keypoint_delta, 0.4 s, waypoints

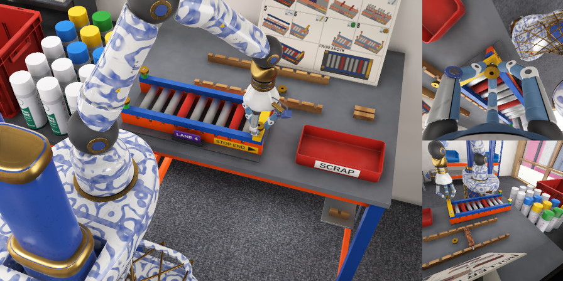R 120 961 899, -1 100 0, -99 -1 -14, 24, tips 0 -21 146, 17 9 146, -18 10 145. Base. Camera 1077, -1 75 66, 100 1 0

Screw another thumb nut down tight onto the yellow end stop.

R500510501485500496515500500t500506497i495496497m505496497 B500500500
